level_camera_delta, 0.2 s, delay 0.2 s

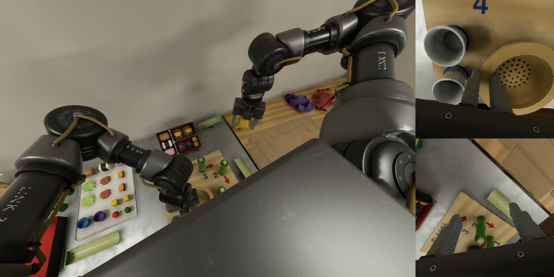R 153 459 391, 0 100 0, 97 0 -24, 72. L -87 624 101, 2 100 0, 96 -2 28, 15. Base. Camera 711, 0 82 57, 100 0 0

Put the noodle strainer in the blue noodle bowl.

R499500500 L500510500500500500492 B500500500
